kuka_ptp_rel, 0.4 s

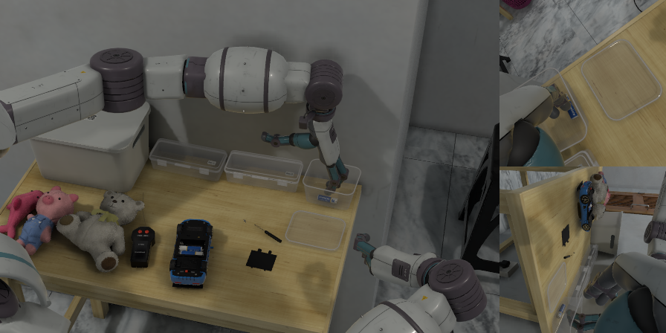R joints 85 35 -26 67 -72 86 39, 905 -246 137, 63 59 -50, -69 73 0, 119, tips 21 -14 152, 29 128 154, 6 130 155. L joints 117 17 -81 55 75 -94 -9, 892 125 95, -43 50 -75, -56 50 66, 119, tips 21 44 130, 30 -160 131, 6 -160 131. Torso joints 289. Camera 67 -1086 1388, 38 65 -66, 86 -50 0

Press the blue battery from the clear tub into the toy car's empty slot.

R: PTP_REL {A1 0.06, A2 -0.04, A3 -0.05, A4 0.02, A5 -0.05, A6 -0.02, A7 0.06}
L: PTP_REL {A1 0.08, A2 0.04, A3 -0.83, A4 -0.26, A5 0.56, A6 0.68, A7 -0.11}
